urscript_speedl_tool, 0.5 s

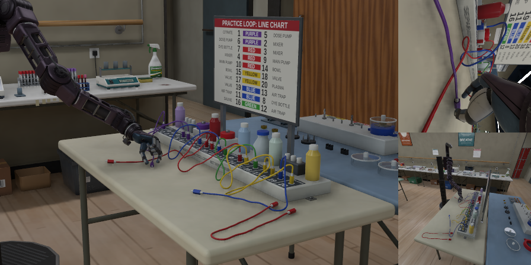R -161 506 1773, 13 70 -70, 99 -12 7, 14, tips 12 21 104, 13 58 105, 6 37 62, -8 34 56, -18 33 50. Base. Camera 526, 0 22 97, 100 0 0

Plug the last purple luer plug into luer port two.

speedl(in_tool([0.012, -0.002, 0.014, 0.00, 0.02, 0.00]), a=5)
rq_move(214)
set_thumb([0.004, 0.003, 0.001])
set_index([0.000, 0.000, 0.000])
set_middle([0.000, 0.000, 0.000])
set_ring([0.000, 0.000, 0.000])
set_little([0.000, 0.000, 0.000])
set_base([0.000, 0.000, 0.000])
